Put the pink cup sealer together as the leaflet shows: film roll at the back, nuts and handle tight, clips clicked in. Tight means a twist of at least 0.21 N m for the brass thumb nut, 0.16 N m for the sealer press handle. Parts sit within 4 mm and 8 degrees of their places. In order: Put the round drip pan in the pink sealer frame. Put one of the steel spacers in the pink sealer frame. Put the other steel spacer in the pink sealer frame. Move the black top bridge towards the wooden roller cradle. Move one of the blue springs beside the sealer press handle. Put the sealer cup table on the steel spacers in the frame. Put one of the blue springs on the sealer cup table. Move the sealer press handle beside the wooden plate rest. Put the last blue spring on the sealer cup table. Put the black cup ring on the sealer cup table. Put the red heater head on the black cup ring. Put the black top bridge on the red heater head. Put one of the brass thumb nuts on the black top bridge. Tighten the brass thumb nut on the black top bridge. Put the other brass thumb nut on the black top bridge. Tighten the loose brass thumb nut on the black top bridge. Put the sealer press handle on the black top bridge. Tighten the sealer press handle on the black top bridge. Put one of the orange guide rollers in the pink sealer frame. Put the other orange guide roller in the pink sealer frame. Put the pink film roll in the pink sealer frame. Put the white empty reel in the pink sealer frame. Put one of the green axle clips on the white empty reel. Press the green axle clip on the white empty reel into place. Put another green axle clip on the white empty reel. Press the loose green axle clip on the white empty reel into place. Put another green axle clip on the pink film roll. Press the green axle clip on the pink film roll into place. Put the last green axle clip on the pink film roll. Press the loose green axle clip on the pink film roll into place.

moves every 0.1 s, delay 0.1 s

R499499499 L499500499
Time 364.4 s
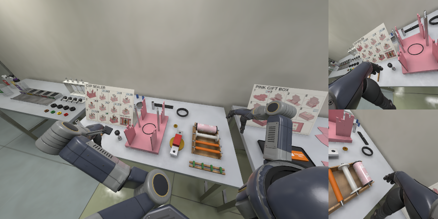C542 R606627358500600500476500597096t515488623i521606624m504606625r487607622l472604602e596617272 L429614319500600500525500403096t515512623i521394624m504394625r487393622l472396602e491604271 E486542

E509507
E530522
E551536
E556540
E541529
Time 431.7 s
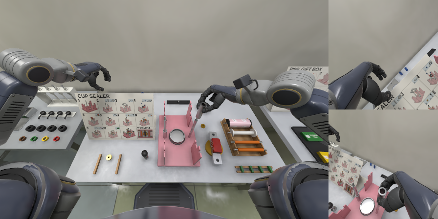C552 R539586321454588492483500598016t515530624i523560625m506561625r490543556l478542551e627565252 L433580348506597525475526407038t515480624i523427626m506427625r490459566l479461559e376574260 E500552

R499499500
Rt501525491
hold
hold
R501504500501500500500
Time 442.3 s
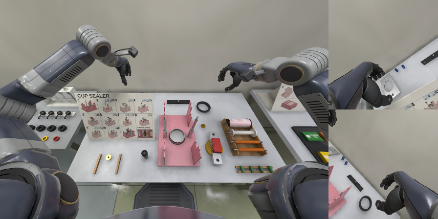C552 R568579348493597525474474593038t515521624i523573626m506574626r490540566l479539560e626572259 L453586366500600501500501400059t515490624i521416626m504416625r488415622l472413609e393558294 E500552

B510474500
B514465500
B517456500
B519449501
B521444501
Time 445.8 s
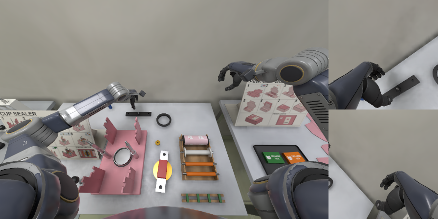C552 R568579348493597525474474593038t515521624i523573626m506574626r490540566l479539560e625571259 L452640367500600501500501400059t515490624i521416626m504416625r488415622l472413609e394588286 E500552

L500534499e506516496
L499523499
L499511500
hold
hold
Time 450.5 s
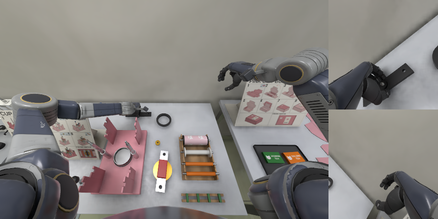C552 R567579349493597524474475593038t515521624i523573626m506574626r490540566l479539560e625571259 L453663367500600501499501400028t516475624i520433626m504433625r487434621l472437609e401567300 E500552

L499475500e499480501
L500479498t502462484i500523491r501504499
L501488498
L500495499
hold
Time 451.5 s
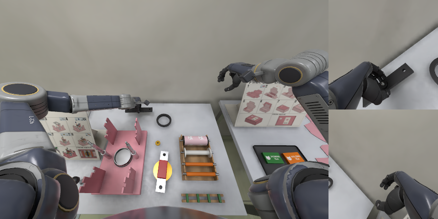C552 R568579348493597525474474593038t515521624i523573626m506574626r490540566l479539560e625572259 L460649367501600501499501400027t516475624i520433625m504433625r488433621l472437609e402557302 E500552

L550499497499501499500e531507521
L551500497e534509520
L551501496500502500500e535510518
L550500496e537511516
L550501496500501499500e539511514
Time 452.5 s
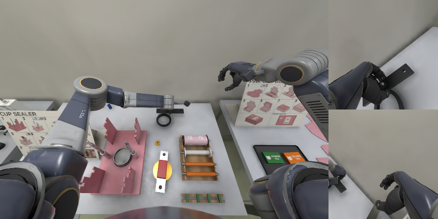C552 R567579348493597525474475593038t515521624i523573626m506574626r490540566l479539560e625571259 L516650365503600499494500400028t514475624i520433625m504433625r488433621l472437609e443567317 E500552

L549500496500501499500e547508499
L549501497e547508495
L544506497500501499500
L536512496
L521515498
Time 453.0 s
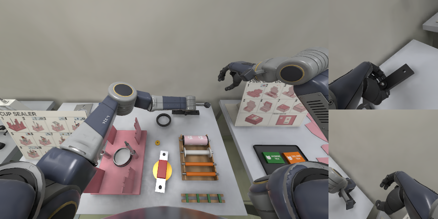C552 R567579348493597525474474593038t515521624i523573626m506574626r490540566l479539560e625571259 L540653363504600498493499400028t514475624i520433625m504433625r488433621l472437609e466572314 E500552

L508516499
L500510500501501499500
hold
hold
hold
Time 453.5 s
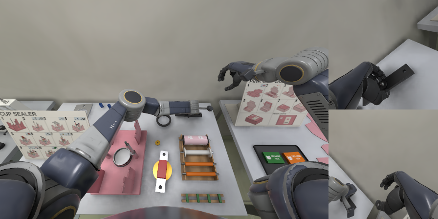C552 R567579348493597525474474593038t515521624i523573626m506574626r490540566l479539560e625571259 L543658363504600499492499400028t514475624i520433625m504433625r488432621l472437609e469576312 E500552

hold
L500501499500499500500
L499504499500498500500
L499505498500498500500
L499504499
L499503499501499500500
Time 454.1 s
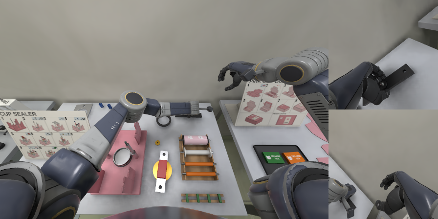C552 R567579348493597525474474593038t515521624i523573626m506574626r490540566l479539560e625571259 L543660363504600499494499400028t514475624i520433625m504433625r488432621l472437609e471577311 E500552

L499504499501498500500
L499504499
L500504498500499499500
L499504499
L499504499
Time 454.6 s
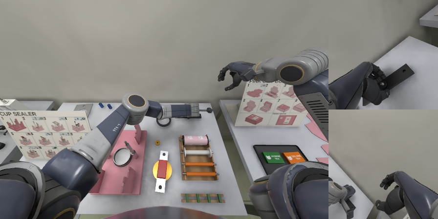C552 R567579348493597525474474593038t515521624i523573626m506574626r490540566l479539560e625571259 L543663363505600500496500400028t514475624i520433625m504433625r488432621l472437609e472579310 E500552

L499504499t503462484
L499504498
L499498499
hold
hold
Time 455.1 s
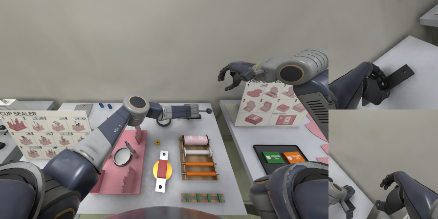C552 R567579348493597525474474593038t515521624i523573626m506574626r490540566l479539560e625571259 L543664364505600500496500400028t514475624i520433625m504433625r488433621l472437609e472580310 E500552

hold
hold
hold
L499499498t501476493i500514496m500507498r500503499
Lt500496500i500502500m500501500r500501500
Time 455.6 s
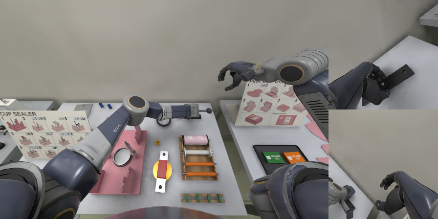C552 R567579348493597525474474593038t515521624i523573626m506574626r490540566l479539560e625571259 L543664363505600500496500400028t514476624i520433626m504433625r488432621l472437609e472580310 E500552

L499499499t500501500i500499500m500499500r500499500l500499500
Lt500502500i500497500m500497500r500497500l500497500
Lt500502499i500496500m500496500r500496500l500495500
Lt500505499i500494500m500494500r500494500l500491500
Lt501509500i500492500m500491500r500491500l500487500
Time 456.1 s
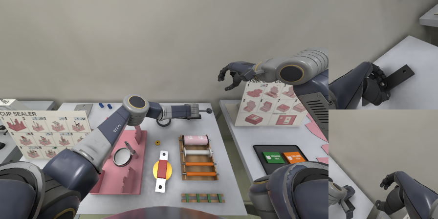C552 R567579348493597525474474593038t515521624i523573626m506574626r490540566l479539560e625571259 L543664363505600500496500400037t514480624i520428626m504428625r488428621l472432609e472580310 E500552

Lt501506500m500493500r500493500l500487500
Lt501502501m500495500
Lm500497500
Lm500499500l501499500
Lm500501500
Li501500500
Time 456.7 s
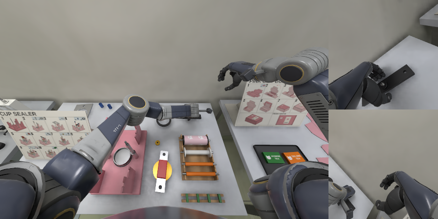C552 R567579348493597525474474593038t515521624i523573626m506574626r490540566l479539560e625571259 L543664363505600500496500400049t515485625i521422626m504421625r488421621l473419610e472580310 E500552

hold
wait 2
Le498509498
Le497515497
Le497517496
Le497517495
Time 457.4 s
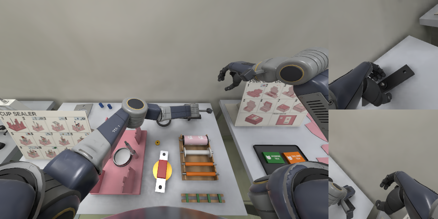C552 R567579348493597525474474593038t515521624i523573626m506574626r490540566l479539560e625571259 L543664363505600500496500400048t515485625i521422626m504422625r488421621l473419610e470585309 E500552

Le497516494
hold
hold
hold
L500481499
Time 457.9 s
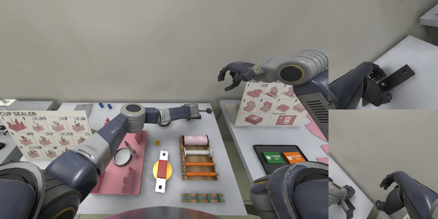C552 R567579348493597525474474593038t515521624i523573626m506574626r490540566l479539560e625571259 L543664363505600500496500400048t515485625i521422626m504422625r488421621l473419610e469589308 E500552

L500463499
L498451500
L497447498
L489448497500497500500
L478452494501494500500e478481510
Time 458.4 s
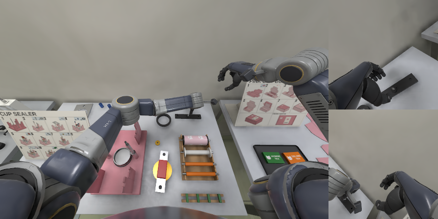C552 R567579348493597525474474593038t515521624i523573626m506574626r490540566l479539560e625571259 L541640363505600500498500400048t515485625i521422626m504422625r488421621l473419610e462580313 E500552

L465462491502490499500e468485509
L454473489503487498500e462492506
L449480488503486498500e460495503
L448483487503486499500
L448484486503486499500
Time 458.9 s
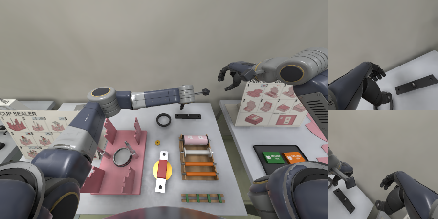C552 R567579348493597525474474593038t515521624i523573626m506574626r490540566l479539560e625571259 L518624358507599508521506402048t515485625i521422626m504422625r488421621l473419610e442575316 E500552

L448484487503485498500e463500495
L448484487503485498500e464498493
L448484487503485499500e464499491
L448484487502485499500e466498490
L448485487502485499500e466498488
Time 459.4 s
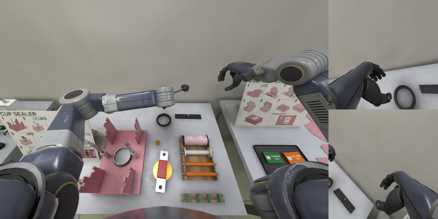C552 R567579348493597525474474593038t515521624i523573626m506574626r490540566l479539560e625571259 L491615351507598516547511412048t515485625i521422626m504422625r488421621l473419610e422575311 E500552

L448484487503485498500e465497485
L448483487503485498500e465482485
L448483487503485499500e462467484
L448484487503485499500e465459481
L448484487503485498500e466456475
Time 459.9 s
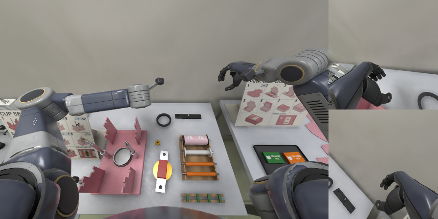C552 R568579348493597525474474593038t515521624i523573626m506574626r490540566l479539560e625571259 L463606345505597524569514429048t515485625i521422626m504422625r488421621l473419610e402562302 E500552

L449483487503486498500e468453469
L449483487503486498500e471454464
L449484486503485498500
L449483487503485499500
L449483487503485499500
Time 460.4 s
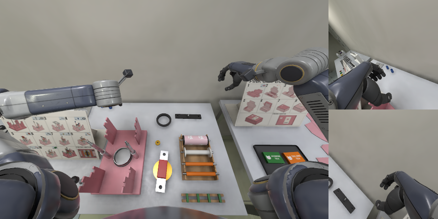C552 R567579349493597525474474593038t515521624i523573626m506574626r490540566l479539560e625571259 L435597338501595531587515452048t515485625i521422626m504422625r488421621l473419610e385546282 E500552

L449483487503486498500
L450483487503486498500e481496455
L450483487504485499500e486494457
L450483488504485499500e489497459
L450484488503486498500e493493458
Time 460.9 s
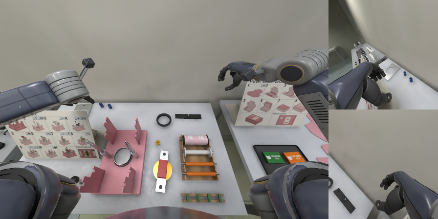C552 R568579349493597525474474593038t515521624i523573626m506574626r490540566l479539560e625571259 L407588332495593537597514479048t515485625i521422626m504422625r488421621l473419610e376545258 E500552

L450484488503486498500e496491460
L450483487504485499500e498496465
L450483487504485499500e500499470
L450483487504486499500e501500473
L450482487503486498500e502499479
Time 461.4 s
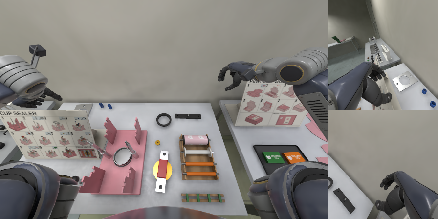C552 R568579349493597525474474593038t515521624i523573626m506574626r490540566l479539560e625571260 L379578325487591540599511506048t515485625i521422626m504422625r488421621l473419610e375542238 E500552

L450483487503485498500e502498483
L451483488504485499500e501501488
L451483488504485499500e499507492
L450483487504485499500e500504496
L450485487504486499500e501499498
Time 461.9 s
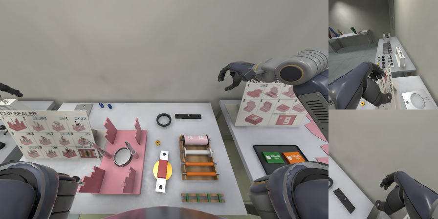C552 R568579349493597525474474593038t515521624i523573626m506574626r490540566l479539560e625571260 L351569319479589542594506534048t515485625i521422626m504422625r488421621l473419610e375544232 E500552

L450488487504486499500e500499502
L452501488503486499500e499503503
L456516489503487499500e498509503
L469531492503490499500e497516501
L483540495502494500500
